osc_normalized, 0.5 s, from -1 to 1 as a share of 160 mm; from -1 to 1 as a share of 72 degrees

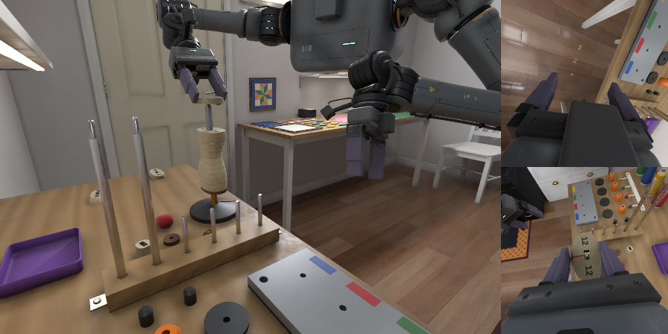R 493 -63 278, 18 72 -67, 97 -24 0, 53. L 329 224 123, 31 18 -93, 95 -10 30, 94. Base. Camera 854 386 297, -70 -64 -31, -67 74 -2

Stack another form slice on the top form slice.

[-0.002, 0.001, -0.267, 0.000, 0.000, 0.000, -0.04, 0.000, 0.000, 0.000, 0.000, 0.000, 0.000, -1.00, 0.000, 0.000, 0.000]
